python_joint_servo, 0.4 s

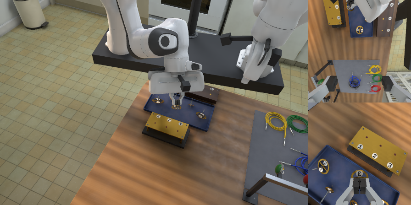R joints 0 22 36 131 -112 22 -68, 498 -3 878, 61 19 -77, 38 -92 7, 2. L joints -5 -18 24 137 13 55 89, 493 185 1071, 5 -9 -99, -97 22 -7, 80. Camera 1030 1 1497, -63 -10 -77, -21 98 4
right.servo_j([0.003, 0.378, 0.632, 2.280, -1.963, 0.386, -1.179])
right.gripper.move(0.002)
left.servo_j([-0.080, -0.307, 0.422, 2.393, 0.232, 0.963, 1.548])
left.gripper.move(0.080)

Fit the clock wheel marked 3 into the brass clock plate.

right.servo_j([-0.113, 0.417, 0.661, 2.211, -1.276, 0.296, -1.979])
right.gripper.move(0.000)
left.servo_j([-0.080, -0.306, 0.423, 2.391, 0.231, 0.964, 1.550])
